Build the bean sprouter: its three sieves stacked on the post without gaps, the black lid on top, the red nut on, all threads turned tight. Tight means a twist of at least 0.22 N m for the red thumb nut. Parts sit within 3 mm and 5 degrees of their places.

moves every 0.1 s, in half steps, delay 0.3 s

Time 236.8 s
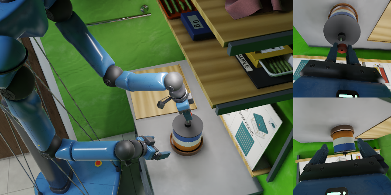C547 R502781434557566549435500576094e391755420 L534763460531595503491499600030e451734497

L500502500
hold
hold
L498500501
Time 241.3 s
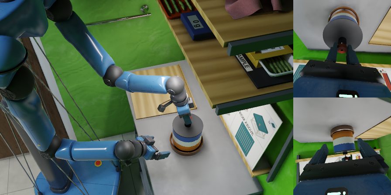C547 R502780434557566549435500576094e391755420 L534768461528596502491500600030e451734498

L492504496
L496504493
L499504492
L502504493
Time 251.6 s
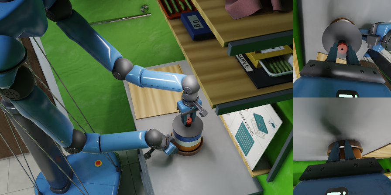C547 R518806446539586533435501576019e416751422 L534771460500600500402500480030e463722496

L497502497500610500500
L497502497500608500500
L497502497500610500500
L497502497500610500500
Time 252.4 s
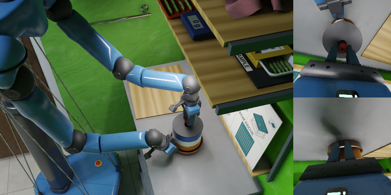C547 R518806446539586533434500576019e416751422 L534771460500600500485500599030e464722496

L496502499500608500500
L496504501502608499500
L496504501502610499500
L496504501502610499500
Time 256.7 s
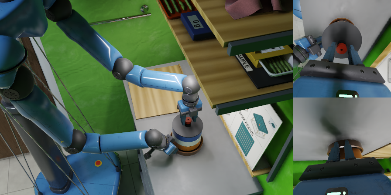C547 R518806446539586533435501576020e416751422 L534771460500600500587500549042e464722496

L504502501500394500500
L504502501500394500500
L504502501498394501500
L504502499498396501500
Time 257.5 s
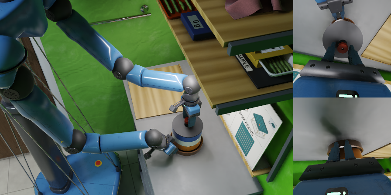C547 R518806446539586533435501576020e416751422 L535771460500600500447500585042e464721496

L504502501500412500460
L504502501500430500460
L504502499500460500500
L506502498498486501464
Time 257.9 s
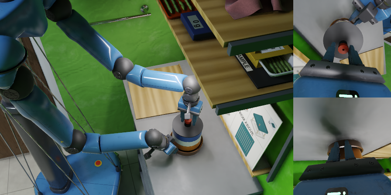C547 R518806446539586533435501576020e416751422 L535771460500600500403500524042e464721496

R497516499
hold
L506502498500502500500
hold
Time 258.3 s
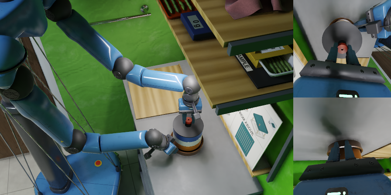C547 R519806447539586533435501576020e417751422 L534771460500600500400500498029e464721496

hold
L506502498500530500500
L506502498500560500500
L506502498500584500500
L506502498500600500500
L506502498500606500500
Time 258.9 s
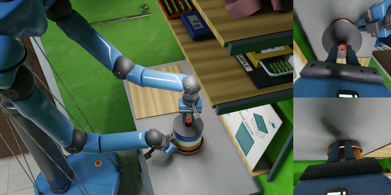C547 R519806447539586533435501576020e416751422 L534771460500600500401500513029e464721496

L506502498500608500500
L504502499500608500500
L504502499500608500500
L504502499500608500500
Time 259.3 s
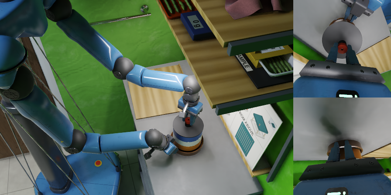C547 R519806447539586533435501576020e416751422 L535771460500600500435500576029e464721496

L504502499500608500500
L504502499500606500500
L504502501500606500500
L504502501500606500500
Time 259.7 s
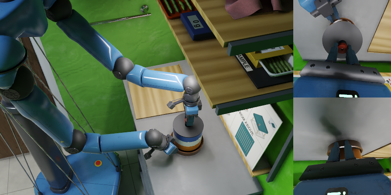C547 R519806447539586533434501576020e416751422 L535771460500600500511500599029e464721496

L504502501500604500500
L504502501500606500500
L505502503500606500500
L505502503500606500500
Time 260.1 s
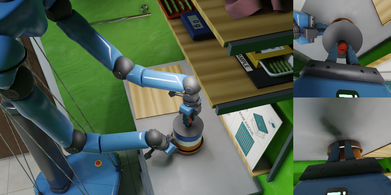C547 R519806447539586533434501576020e416751422 L535771460500600500579500561029e464721495

L505502503500606500500
L507502502500606500500
L507502502499606498500
L507502502499604498500
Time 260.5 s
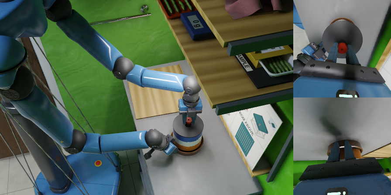C547 R519806447539586533434501576020e416751422 L534771460500600500599500485029e464721495

L507502502500604500500
L509502501500606500500
L509502501500604500500
L509502501500590500500
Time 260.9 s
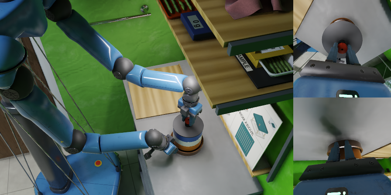C547 R519806447539586533434501576020e416751422 L534771460500600500559500419029e464721495

L509502501500570500513
L509502501500538500500
L508502499500512500500
hold
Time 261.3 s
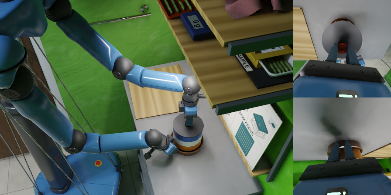C547 R519806447539586533435501576020e417751422 L534771460500600500491500400029e464721496

hold
hold
hold
hold
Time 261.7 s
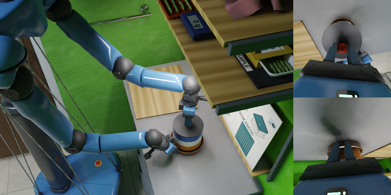C547 R519806446539586533434501576019e416751422 L535771460500600500479500402042e464721495

hold
L504502499500472500500
L503502501500440500500
L503502501500416500500
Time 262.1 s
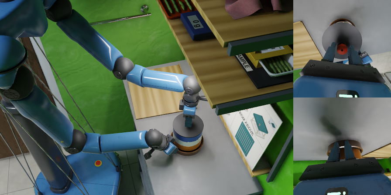C547 R519806447539586533434501576020e416751422 L535771460500600500480500402042e464721495

L502502499500400500500
L504502499500394500500
L504502499500392500500
L502502499500390500500
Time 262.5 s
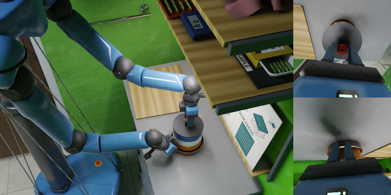C547 R519806447539586533434501576020e416751422 L535771460500600500519500402042e464721496

L502502499500392500500
L502502499500392500500
L502502499500390500500
L502502499498392501500
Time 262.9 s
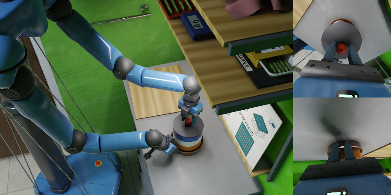C547 R519806447539586533434501576020e416751422 L535771460500600500590500456042e464721496

L504502499498392501500
L504502501500390500500
L502502499501392502500
L502502499501392502500
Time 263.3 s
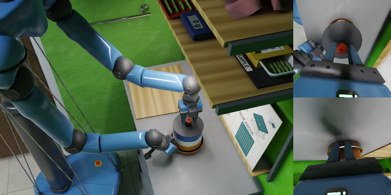C547 R519806447539586533434501576020e416751422 L535771460500600500593500536042e464721496

L504500499500392500500
L504500499500392500500
L502502499500392500500
L502502499500392500500
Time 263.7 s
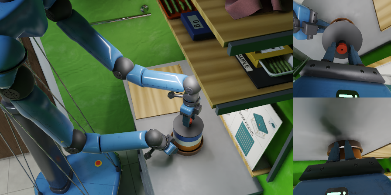C547 R519806447539586533434501576020e416751422 L535771460500600500537500593042e464721496

L502502499500392500500
L502502499500390500500
L502502499500390500500
L504502499500392500500
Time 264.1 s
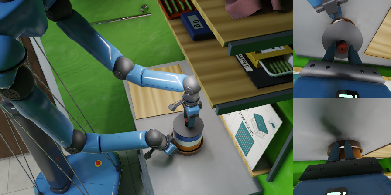C547 R519806447539586533434501576020e416751422 L535771460500600500457500590042e464721495

L504502501500392500500
L503502501500392500500
L502502499500394500460
L504502499500408500460
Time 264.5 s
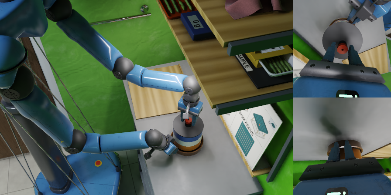C547 R519806447539586533435501576020e416751422 L535771460500600500404500529042e464721495

L504502499500428500460
L502502499500460500500
L502502499500488500464
hold
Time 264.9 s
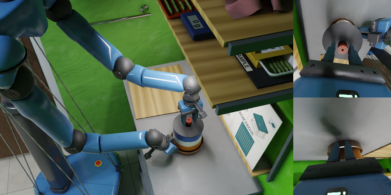C547 R519806447539586533435501576020e416751422 L535771460500600500410500457042e464721495

hold
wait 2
L506500500499528498500
L506500500499560498500
L506500500500586500500
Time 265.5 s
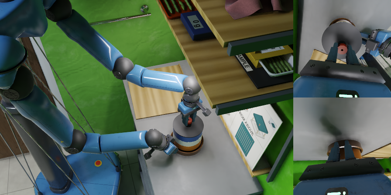C547 R519806447539586533435501576020e416751422 L535771460500600500415500447029e464721495

L506502500500602500500
L506502500499610498500
L506502500500612500500
L506502500500610500500
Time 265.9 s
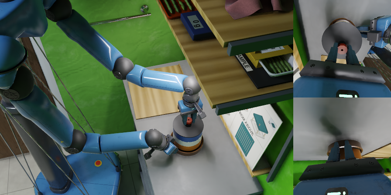C547 R519806447539586533435501576020e416751422 L534771460500600500400500493029e464721495

L506502500498610501500
L506502500500612500500
L506502500500612500500
L506502500500610500500
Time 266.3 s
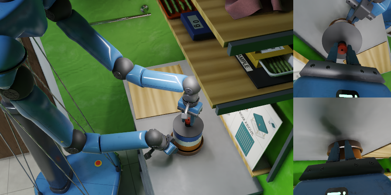C547 R519806447539586533435501576020e416751422 L534772460500600500427500568029e464721495

L506502500500610500500
L506502500500612500500
L506502500500612500500
L506502500500612500500
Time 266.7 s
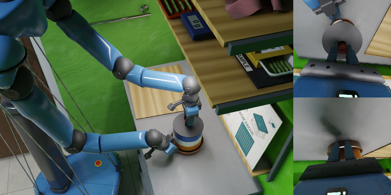C547 R519806447539586533435501576020e416751422 L534772460500600500501500600029e464721496

L506502500500610500500
L506502500500610500500
L506502500500612500500
L506502500500612500500
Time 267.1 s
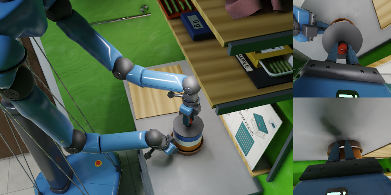C547 R519806447539586533435501576020e416751422 L534772460500600500574500567029e464722496

L506502500500610500500
L506502500500610500500
L506502500500612500500
L506502498500612500500
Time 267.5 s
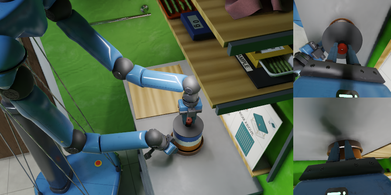C547 R519806447539586533435501576020e416751422 L534772460500600500600500491029e464722496

L506502500500610500500
L506502500500610500500
L506502500500608500500
L504502501500594500500
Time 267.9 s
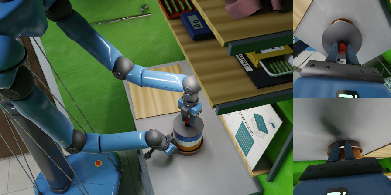C547 R519806447539586533435501576020e416751422 L535772460500600500561500421029e464721496

L504502501500574500513
L504502501500544500500
hold
hold
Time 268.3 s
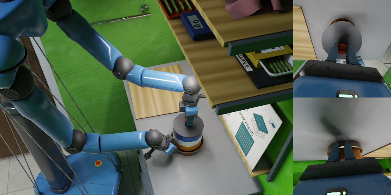C547 R519806447539586533435501576020e416751422 L535772460500600500499500400029e464721496

hold
L504502499
hold
hold
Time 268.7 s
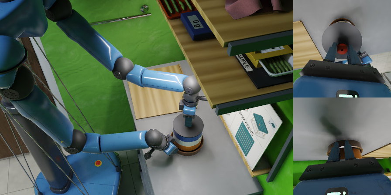C547 R519806447539586533434501576020e416751422 L535772460500600500480500402042e464721496

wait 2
L502502499500474500500
L502502499500444500500
L502502499500420500500
L502502499500406500500
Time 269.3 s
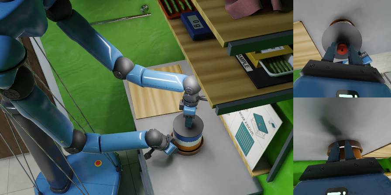C547 R519806447539586533434501576020e416751422 L535772460500600500488500401042e464721496

L502502499501400502500
L504502501501398502500
L504502501500398500500
L502502499500398500500
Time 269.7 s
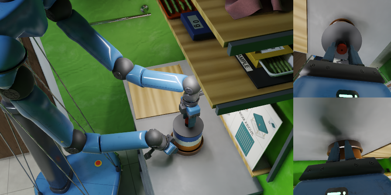C547 R519806447539586533435501576020e416751422 L535772460500600500553500415042e464721496

L502502499500398500500
L502502499500398500500
L502502499500398500500
L504502499501398502500
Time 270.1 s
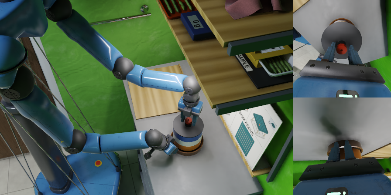C547 R519806447539586533435501576020e416751422 L535772460500600500597500476042e464721496

L504500499501398502500
L502500499500398500500
L502502499500398500500
L502502499500398500500
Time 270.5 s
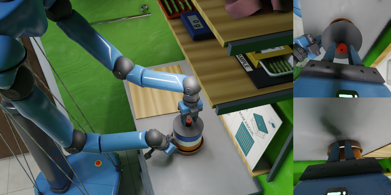C547 R519806446539586533434501576020e416751422 L535772460500600500586500551042e464721495

L504502501500398500500
L504502501500398500500
L502502499500398500500
L502500499500398500500
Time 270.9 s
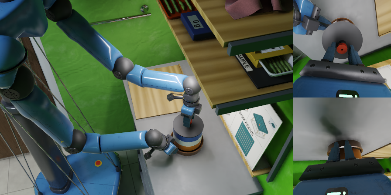C547 R519806447539586533435501576020e416751422 L535772460500600500525500597042e464721495

L502502499500398500500
L504502499500398500500
L504502499500398500500
L502502499500398500500
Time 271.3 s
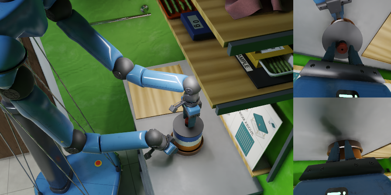C547 R519806447539586533435501576020e416751422 L535772460500600500450500587042e464721496

L502502499500398500500
L502502499500398500500
L504500499500398500500
L504502499500400500460
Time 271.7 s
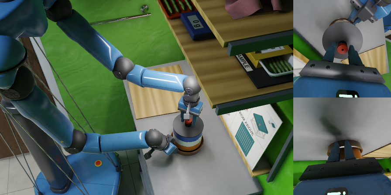C547 R519806447539586533435501576020e416751422 L535772460500600500404500527042e464721495

L503502501500414500460
L503502501500432500460
L504502499500462500466
L506502500499488498500
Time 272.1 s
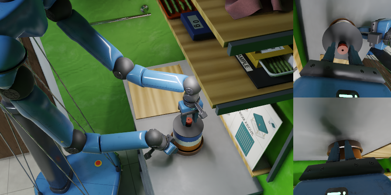C547 R519806446539586533435501576020e416751422 L535772460500600500407500462041e464721495

hold
hold
hold
hold
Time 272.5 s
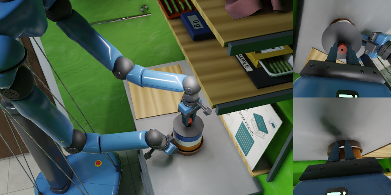C547 R519806447539586533435501576020e416751422 L534772460500600500419500441030e464721496

L506502500499528498500
L506502500499556498500
L506502500499580498500
L506502500499596498500
L506502500499604498500
L506502500499606498500
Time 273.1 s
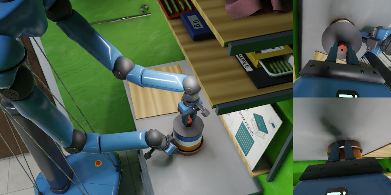C547 R519806447539586533435501576020e416751422 L534772460500600500406500465030e464721496

L506502500499604498500
L506502500500604500500
L506502500500606500500
L506502500500606500500
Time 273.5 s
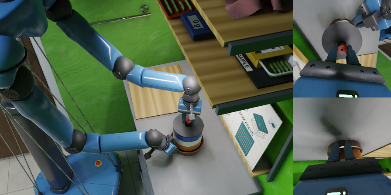C547 R519806447539586533434501576020e416751422 L534772460500600500408500540030e464721496

L506502500498604501500
L506502500498604501500
L506502500500606500500
L506502500498606501500
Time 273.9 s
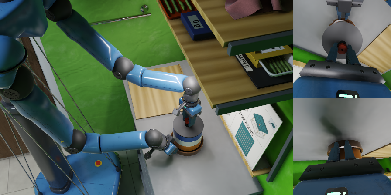C547 R519806447539586533435501576020e416751422 L535772460500600500463500593030e464721496

L506502500498604501500
L506502500500604500500
L506502500500604500500
L506502500500604500500
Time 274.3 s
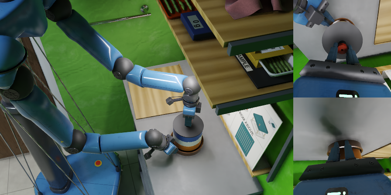C547 R519806447539586533435501576020e416751422 L535772460500600500530500595030e464721496

L506502500500606500500
L506502500501606502500
L506502500501606502500
L506502500500604500500
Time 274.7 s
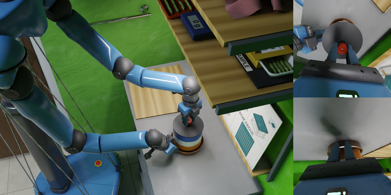C547 R519806447539586533435501576020e416751422 L535772460500600500588500548030e464722496

L506502500500604500500
L506502500501604502500
L506502500500604500500
L506502500500606500500
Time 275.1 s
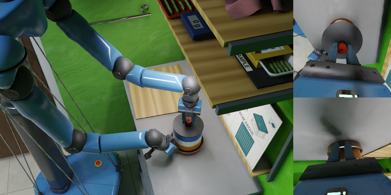C547 R519806447539586533435501576020e416751422 L534772460500600500593500463030e464722496

L506502500502606499500
L506502500502602499500
L506502500502588499500
L506502500502570499512
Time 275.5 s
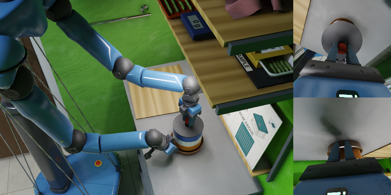C547 R519806447539586533435501576020e416751422 L534772460500600500540500408030e464722496

L506502500502542499500
hold
hold
hold
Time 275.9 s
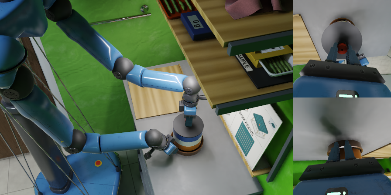C547 R519806447539586533435501576020e416751422 L534772460500600500483500402030e464721496

hold
hold
hold
hold
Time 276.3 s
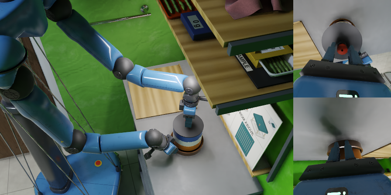C547 R519806446539586533434501576019e416751422 L535772460500600500480500402042e464721496

L502502499500474500500
L502502499500444500500
L502502499500420500500
L504502499500404500500
L504502501500398500500
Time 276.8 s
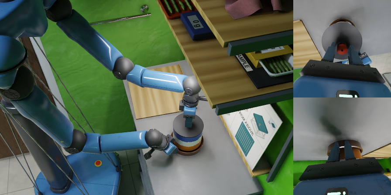C547 R519806446539586533434501576020e416751422 L535772460500600500494500400042e464721496

L503502501498396501500
L502502499498396501500
L502502499501396502500
L502502499501398502500
